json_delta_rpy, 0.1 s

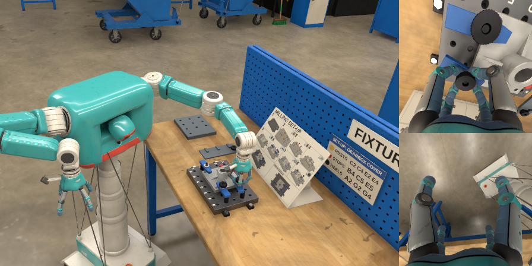R 290 -360 166, -1 0 -100, -17 98 0, 126, tips 0 -73 123, 72 0 123, 0 72 123, -72 0 123. L 617 225 86, 0 0 -100, -82 -58 0, 20, tips 0 17 121, 15 0 121, 0 -16 121, -16 0 121. Base. Camera 1200 -866 1079, -51 68 -53, 77 63 6

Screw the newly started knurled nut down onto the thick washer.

{"left": {"rotation": {"roll": 0.0, "pitch": 0.0, "yaw": -0.6}, "grip": 0.04}}
